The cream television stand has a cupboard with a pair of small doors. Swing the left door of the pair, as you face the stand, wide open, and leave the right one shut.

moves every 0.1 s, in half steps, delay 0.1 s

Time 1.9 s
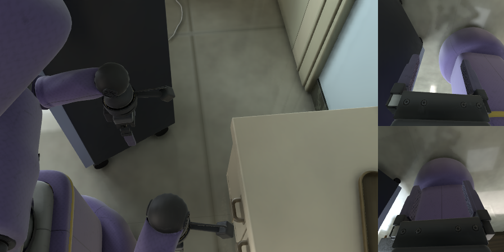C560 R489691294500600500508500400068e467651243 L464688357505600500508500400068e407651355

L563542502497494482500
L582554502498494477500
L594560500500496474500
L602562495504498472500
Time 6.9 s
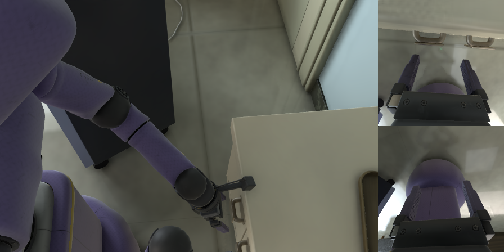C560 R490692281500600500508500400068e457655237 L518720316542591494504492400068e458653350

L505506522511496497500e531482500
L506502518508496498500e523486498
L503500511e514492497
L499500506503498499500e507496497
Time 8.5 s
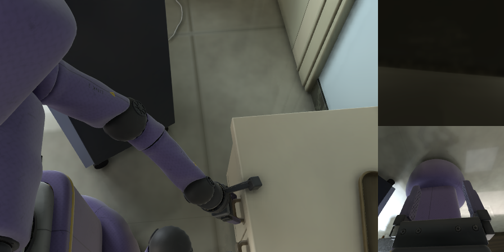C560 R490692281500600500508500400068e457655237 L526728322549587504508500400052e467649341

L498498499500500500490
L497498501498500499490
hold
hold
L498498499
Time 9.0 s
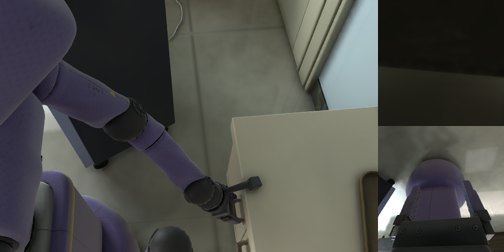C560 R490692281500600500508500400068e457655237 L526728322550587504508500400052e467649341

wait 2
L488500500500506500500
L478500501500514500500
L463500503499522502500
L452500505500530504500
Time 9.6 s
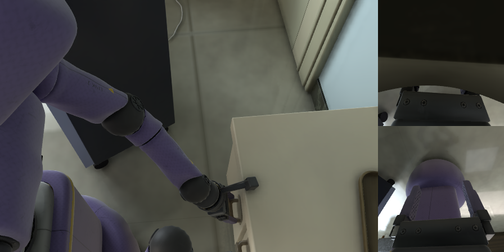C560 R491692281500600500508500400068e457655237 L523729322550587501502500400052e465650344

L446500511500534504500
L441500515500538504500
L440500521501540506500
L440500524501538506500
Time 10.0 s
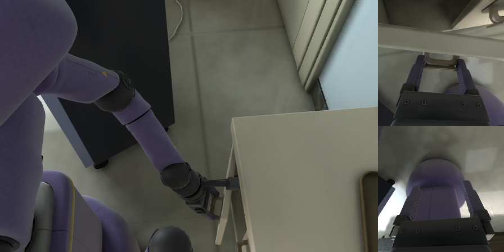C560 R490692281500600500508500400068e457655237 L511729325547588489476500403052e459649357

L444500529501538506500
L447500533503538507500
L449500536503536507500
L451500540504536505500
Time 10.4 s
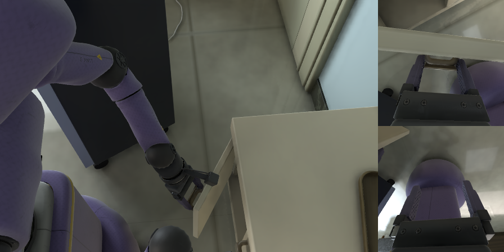C560 R490692281500600500508500400068e457655237 L499729331539589477448500414052e456645368

L455500542504536505500
L458500545504536505500
L462500549504534505500
L464500553505534503500
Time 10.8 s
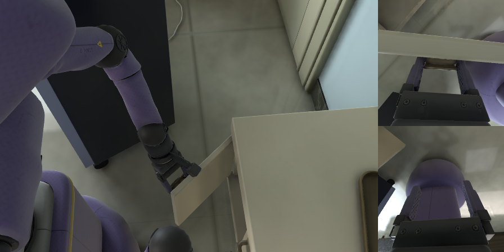C560 R490692281500600500508500400068e457655237 L490729340528591468426500433052e456638375

L468500555505534503500
L472500556507534504500
L478500557508534503500
L482500559506534501500
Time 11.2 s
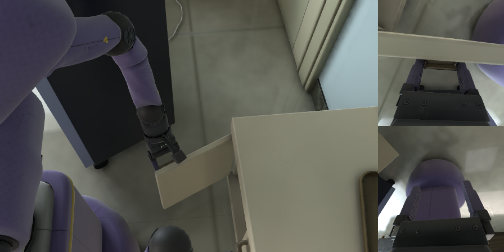C560 R490692281500600500508500400068e457655237 L483729352517592464410500457052e461631377

L486500560506534501500e507500497
L491500560506534501500e498506496
L496500556507530500500e497510493
L498500548507526500500e498514492
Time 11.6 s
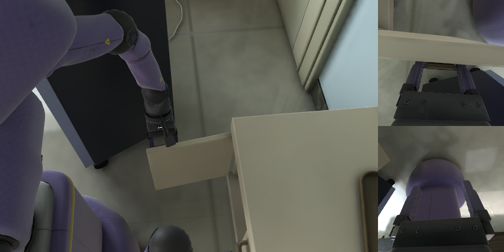C560 R490692281500600500508500400068e457655237 L480729365506593463401500485052e462630377

L500500538506520501500e496516491
L500500526504512500500
L500500514503504499500
hold
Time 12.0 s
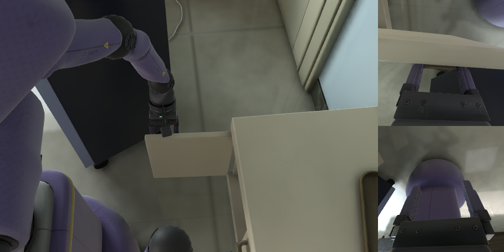C560 R490692281500600500508500400068e457655237 L480729372500594465400500500052e461633376

hold
L499500502503496499516
hold
hold
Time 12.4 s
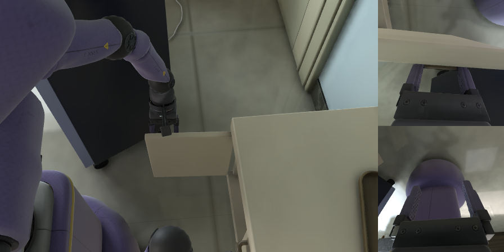C560 R490692281500600500508500400068e457655237 L481729373500594465400500500059e461633376

hold
L498494499500500500500
L498482503500506500500
L501468510500512500500
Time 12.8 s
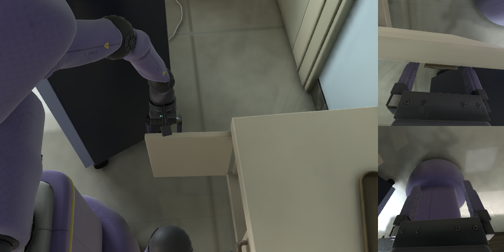C560 R490692281500600500508500400068e457655237 L481728373500594465400500500068e461633376

L520460513500514500500e507476511
L542454512500514500500e511482505
L558448513e517482499
L565440513500504500500e518484497
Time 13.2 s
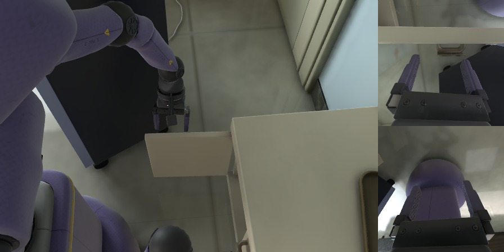C560 R490692281500600500508500400068e457655237 L487720376497594466400500510068e463627379

L563436513e517482496
L553438510e514484497
L536450506e509490496
L523464505e507494497
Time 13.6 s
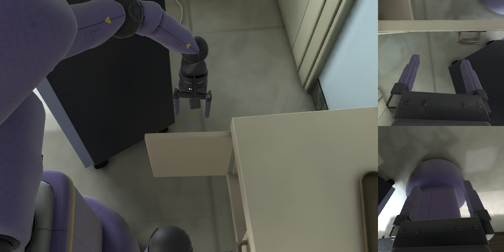C560 R490692281500600500508500400068e457655237 L500707379496594466401500511068e466622380

L511480502e504500498
Le503506495
hold
hold
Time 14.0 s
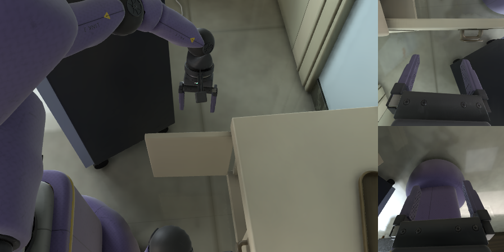C560 R490692281500600500508500400068e457655237 L503704380496594466401500511068e466620380

hold
hold
L496496495
L496494495
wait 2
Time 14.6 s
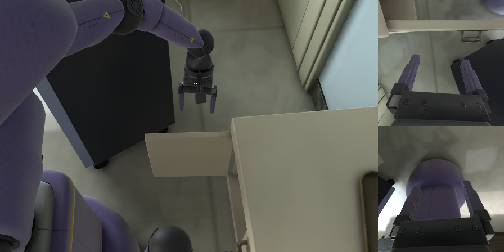C560 R490692281500600500508500400068e457655237 L502704380496594465401500511068e466620380

hold
hold
hold
hold
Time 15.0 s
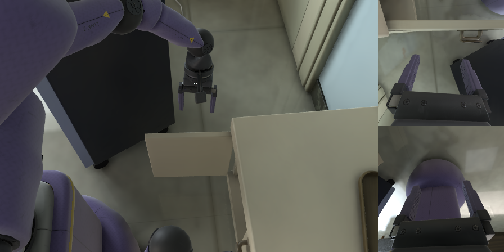C560 R490692281500600500508500400068e457655237 L502703380496594465401500511068e466620381

hold
hold
hold
hold
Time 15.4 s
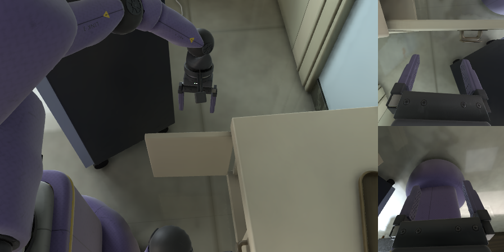C560 R490692281500600500508500400068e457655237 L502703380496594465401500511068e466620380

done
